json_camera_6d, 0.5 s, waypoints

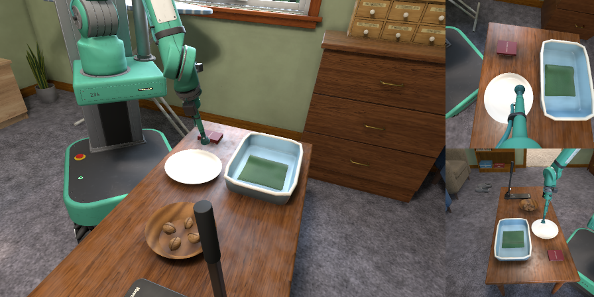R -58 -24 896, 16 62 77, 98 -2 -19, 40. Camera 1022, 5 -84 -55
{"arm": {"position": [-0.058, -0.024, 0.896], "rotation": [0.101, -0.783, 0.613, 0.981, -0.022, -0.191], "gripper": 0.040}}

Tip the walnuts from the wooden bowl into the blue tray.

{"arm": {"position": [-0.067, 0.052, 0.776], "rotation": [0.476, -0.850, 0.226, 0.754, 0.262, -0.602], "gripper": 0.040}}
